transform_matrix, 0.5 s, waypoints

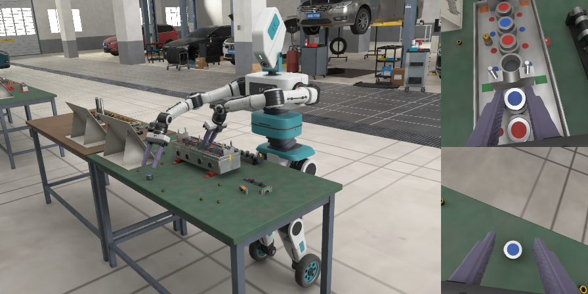R 740 -251 79, 56 15 -82, 26 -97 0, 61. L 414 -166 141, 0 -58 -82, -100 1 -1, 33. Base. Camera 1667 1447 763, -61 -73 -30, -76 65 -5
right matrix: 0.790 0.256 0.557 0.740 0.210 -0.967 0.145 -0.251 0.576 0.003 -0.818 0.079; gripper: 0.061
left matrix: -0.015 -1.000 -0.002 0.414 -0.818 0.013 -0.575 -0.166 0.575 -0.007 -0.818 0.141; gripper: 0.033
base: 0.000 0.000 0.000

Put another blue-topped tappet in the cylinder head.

right matrix: 0.790 0.256 0.557 0.740 0.210 -0.967 0.146 -0.251 0.576 0.002 -0.818 0.079
left matrix: -0.014 -1.000 -0.001 0.414 -0.818 0.012 -0.575 -0.166 0.575 -0.007 -0.818 0.134; gripper: 0.000
